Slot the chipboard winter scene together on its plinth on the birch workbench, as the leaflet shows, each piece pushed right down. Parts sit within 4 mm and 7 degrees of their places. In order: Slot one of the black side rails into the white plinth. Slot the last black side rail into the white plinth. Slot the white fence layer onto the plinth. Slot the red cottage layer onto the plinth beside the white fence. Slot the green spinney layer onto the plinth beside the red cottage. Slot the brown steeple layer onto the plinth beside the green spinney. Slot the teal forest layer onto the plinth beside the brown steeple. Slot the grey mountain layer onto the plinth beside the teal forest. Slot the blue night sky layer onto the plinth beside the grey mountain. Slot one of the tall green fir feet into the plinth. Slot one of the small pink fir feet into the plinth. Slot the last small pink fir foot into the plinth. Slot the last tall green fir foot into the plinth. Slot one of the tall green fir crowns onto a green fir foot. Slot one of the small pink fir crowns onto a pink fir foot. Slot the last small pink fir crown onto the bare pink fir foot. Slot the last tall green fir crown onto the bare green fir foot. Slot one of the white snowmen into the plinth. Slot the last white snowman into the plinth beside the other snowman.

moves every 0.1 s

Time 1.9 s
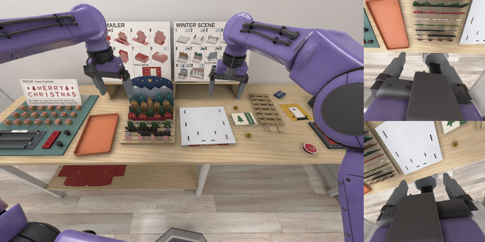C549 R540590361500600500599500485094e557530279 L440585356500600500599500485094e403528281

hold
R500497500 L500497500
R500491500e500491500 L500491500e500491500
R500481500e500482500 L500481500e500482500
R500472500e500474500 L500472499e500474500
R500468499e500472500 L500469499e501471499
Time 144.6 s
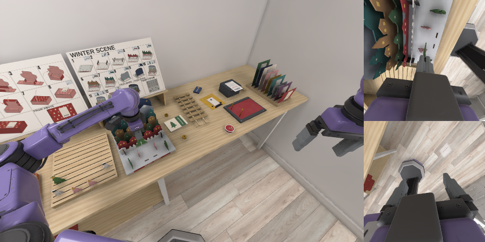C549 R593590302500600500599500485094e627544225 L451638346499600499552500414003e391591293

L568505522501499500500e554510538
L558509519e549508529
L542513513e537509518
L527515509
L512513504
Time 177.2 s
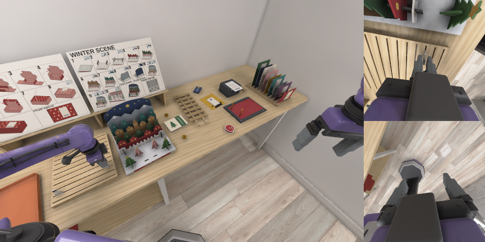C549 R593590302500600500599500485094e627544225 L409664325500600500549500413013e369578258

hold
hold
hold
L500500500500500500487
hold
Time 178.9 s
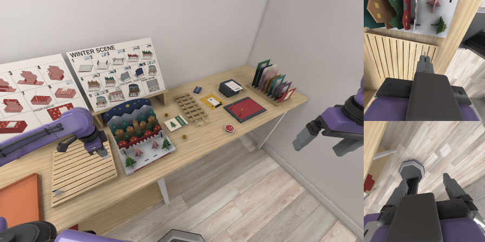C549 R593590302500600500599500485094e627544226 L418642328500600501550500413002e370577259

L574487522500498500500
L578494523499498500500e535538565
L579502522e542535563
L575508521500498500500e546531556
L565519517e543526543
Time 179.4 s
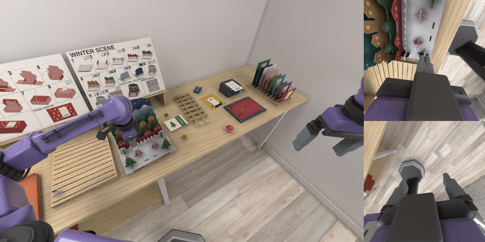C549 R593590302500600500599500485094e627543225 L446639336500600499552499414002e384591285

L552529514e537524530
L535540509e527524516
L521547506e517524505
L509545503e509521498
L502537501e503516495
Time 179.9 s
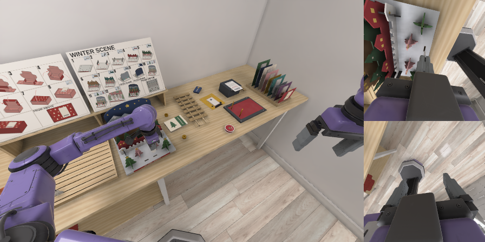C549 R593590302500600500599500485094e627544225 L465655342500600500553500415002e397602294

L499522499
hold
L499502500
hold
hold
hold
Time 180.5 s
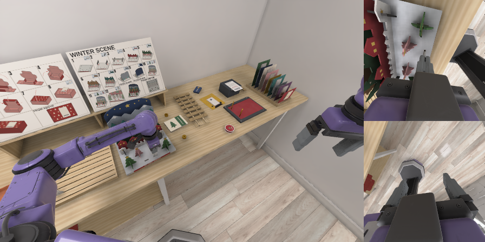C549 R593590302500600500599500485094e627544225 L465661342500600500553500415002e397604293

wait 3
L500502500500499499500
L500504500
L500505500
hold
L500502499
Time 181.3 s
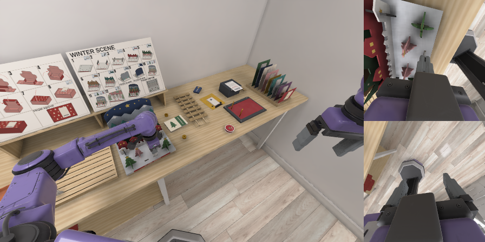C549 R593590302500600500599500485094e627544225 L465662342501600500554500416002e397604293

L501502498
L501502497
L501502497500500500500
L500501499
L500500501
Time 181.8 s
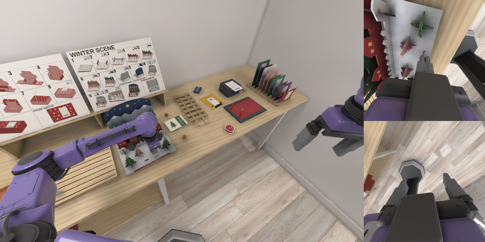C549 R593590302500600500599500485094e627544225 L465663341501600501554500416003e396604292

L499500502
L499500503
L499501502
L500502500
L500505499
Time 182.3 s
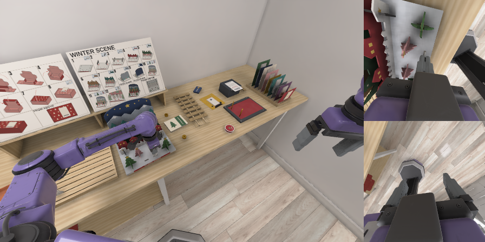C549 R593590302500600500599500485094e627544225 L465663342501600500553499415003e397604293

L500507499
L500508499
L500507500
hold
L500503500
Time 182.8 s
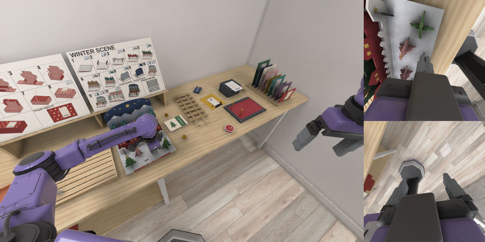C549 R593590302500600500599500485094e627544226 L465665342501600501554500416002e397605293

hold
hold
L500503500500500500511
hold
hold
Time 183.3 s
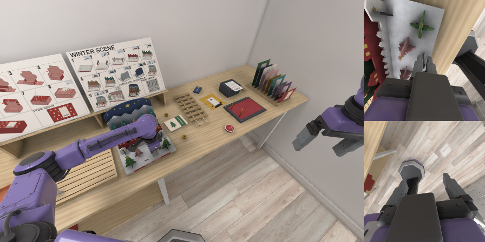C549 R593590302500600500599500485094e627544225 L465666342501600501554500416013e397605292

hold
hold
hold
hold
L500489500e499499500
L499476500e497493501
